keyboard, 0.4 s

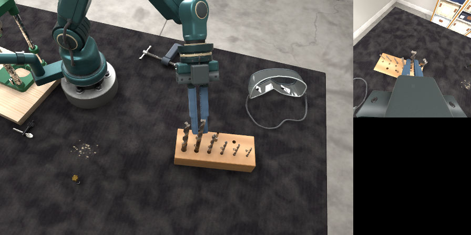R 68 511 299, 10 73 -67, -99 0 -14, 9. Camera 644, 3 84 53, 100 -4 0

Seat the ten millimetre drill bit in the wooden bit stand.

> f10 w1 x8
